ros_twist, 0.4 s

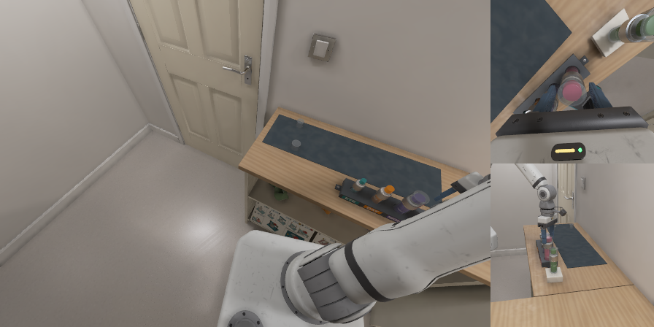R 352 -397 996, 0 0 -100, -81 -59 0, 64. Base. Camera -6 165 1569, 55 13 -83, 22 -98 0

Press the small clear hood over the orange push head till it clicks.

twist: {linear: {x: 0.045, y: 0.084, z: 0.089}, angular: {x: 0.00, y: 0.00, z: 0.16}}
gripper: {position: 0.054}
cmd_vel: {linear: {x: 0.000, y: 0.000}, angular: {z: 0.000}}
